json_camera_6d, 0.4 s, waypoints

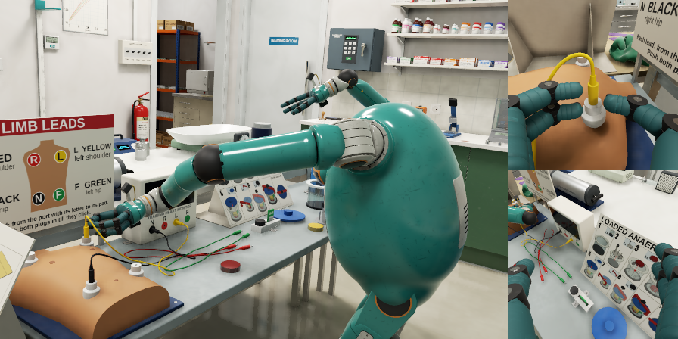R 128 -213 1663, -88 47 -4, -16 -22 96, 126, tips 0 -75 146, 12 74 147, -12 74 147. L -415 150 1191, -71 30 -63, -69 -14 71, 20, tips 0 19 129, 12 -18 131, -12 -18 130. Base. Camera 558, 6 -98 -21
{"right": {"position": [0.128, -0.213, 1.663], "rotation": [-0.443, -0.855, -0.269, -0.162, -0.219, 0.962], "gripper": 0.126, "thumb": [0.000, -0.075, 0.146], "index": [0.012, 0.074, 0.147], "middle": [-0.012, 0.074, 0.147]}, "left": {"position": [-0.415, 0.150, 1.191], "rotation": [-0.130, -0.943, -0.308, -0.688, -0.138, 0.713], "gripper": 0.020, "thumb": [0.000, 0.019, 0.129], "index": [0.012, -0.018, 0.131], "middle": [-0.012, -0.018, 0.130]}, "base": [0.000, 0.000, 0.000]}

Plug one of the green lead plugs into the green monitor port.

{"right": {"position": [0.128, -0.212, 1.664], "rotation": [-0.444, -0.855, -0.269, -0.162, -0.218, 0.962], "gripper": 0.126, "thumb": [0.000, -0.075, 0.146], "index": [0.012, 0.074, 0.147], "middle": [-0.012, 0.074, 0.147]}, "left": {"position": [-0.321, 0.073, 1.271], "rotation": [-0.447, -0.752, -0.484, -0.515, -0.227, 0.827], "gripper": 0.020, "thumb": [0.000, 0.019, 0.129], "index": [0.012, -0.018, 0.131], "middle": [-0.012, -0.018, 0.130]}, "base": [0.000, 0.000, 0.000]}
